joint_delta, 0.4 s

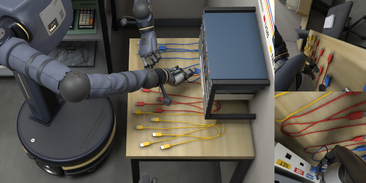R joints 98 14 -127 83 14 -1 -73, 642 99 98, 61 79 4, -16 18 -97, 0, tips 14 42 124, 15 61 125, 6 45 63, -10 43 56, -22 42 51. L joints 70 57 -88 125 49 -42 -12, 478 116 45, 50 7 -86, -14 99 0, 18, tips 17 -24 106, 17 -70 108, 6 -43 74, -10 -40 66, -21 -39 60. Torso joints 646. Camera 886 -826 1394, -26 49 -84, 90 43 -3

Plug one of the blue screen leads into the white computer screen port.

R499469488442510531513500t505532483i506468485m500500500r500499500l500500500 L501500498493507506493499t500501500i500500500m500500500r500500500l500500500
